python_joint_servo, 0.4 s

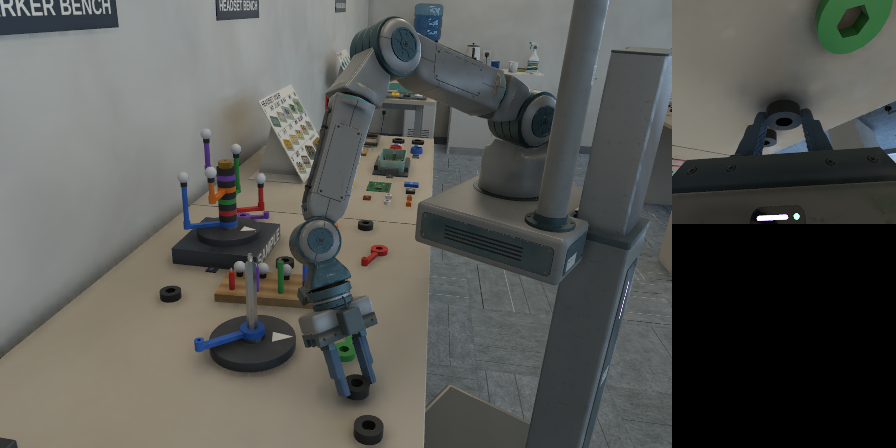R joints -66 64 22 88 20 32 73, 41 580 25, -48 11 -87, -23 -97 1, 41. Torso joints 603. Base. Camera -360 1142 563, 58 -72 -37, -77 -63 3
arm.servo_j([-1.158, 1.119, 0.376, 1.531, 0.348, 0.561, 1.266])
arm.gripper.move(0.041)
torso.move(0.603)
base.move(0.000, 0.000, 0.000)

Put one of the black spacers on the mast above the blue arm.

arm.servo_j([-1.109, 1.010, 0.365, 1.494, 0.307, 0.755, 1.239])
arm.gripper.move(0.031)
